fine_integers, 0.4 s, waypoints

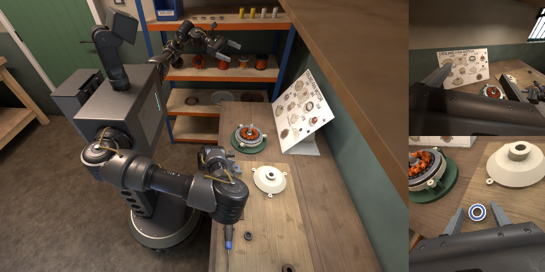R 490 -29 832, 65 35 -67, 48 -88 0, 59. L 454 394 1207, 89 -40 -22, -43 -89 -13, 110. Base. Camera 421 -573 1628, -10 68 -73, 99 10 -4
48984,-2877,83176,-26174,-6716,-11656,5943,45379,39383,120651,22292,-6325,18405,11000,0,0,0

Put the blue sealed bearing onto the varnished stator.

48973,-2894,83186,-26147,-6707,-11656,1943,45390,39349,120659,22296,-6334,18404,11000,1,0,-8
